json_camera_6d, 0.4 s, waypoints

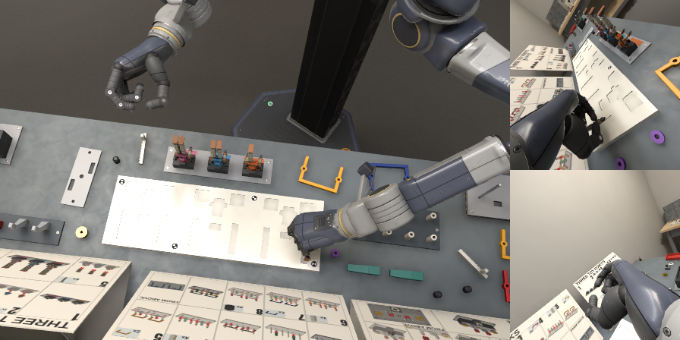R -191 -95 753, 14 99 -9, -92 10 -37, 8, tips 18 31 107, 18 63 108, 7 44 74, -10 40 66, -22 39 60. L 113 153 969, -5 55 84, 99 11 -2, 0, tips 18 -35 107, 19 -54 108, 7 -45 63, -10 -42 56, -22 -42 51. Base. Camera 1006, 2 -35 -93
{"right": {"position": [-0.191, -0.095, 0.753], "rotation": [0.358, -0.140, -0.923, -0.923, 0.098, -0.373], "gripper": 0.008, "thumb": [0.018, 0.031, 0.107], "index": [0.018, 0.063, 0.108], "middle": [0.007, 0.044, 0.074], "ring": [-0.010, 0.040, 0.066], "little": [-0.022, 0.039, 0.060]}, "left": {"position": [0.113, 0.153, 0.969], "rotation": [0.104, -0.830, 0.548, 0.993, 0.114, -0.017], "gripper": 0.000, "thumb": [0.018, -0.035, 0.107], "index": [0.019, -0.054, 0.108], "middle": [0.007, -0.045, 0.063], "ring": [-0.010, -0.042, 0.056], "little": [-0.022, -0.042, 0.051]}, "base": [0.000, 0.000, 0.000]}

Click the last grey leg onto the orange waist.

{"right": {"position": [-0.191, -0.095, 0.753], "rotation": [0.358, -0.140, -0.923, -0.923, 0.098, -0.373], "gripper": 0.010, "thumb": [0.018, 0.028, 0.111], "index": [0.016, 0.067, 0.114], "middle": [0.007, 0.044, 0.074], "ring": [-0.010, 0.040, 0.066], "little": [-0.021, 0.039, 0.060]}, "left": {"position": [0.114, 0.152, 0.968], "rotation": [0.105, -0.830, 0.547, 0.993, 0.114, -0.018], "gripper": 0.000, "thumb": [0.018, -0.042, 0.103], "index": [0.020, -0.047, 0.104], "middle": [0.007, -0.045, 0.063], "ring": [-0.010, -0.044, 0.056], "little": [-0.022, -0.042, 0.051]}, "base": [0.000, 0.000, 0.000]}
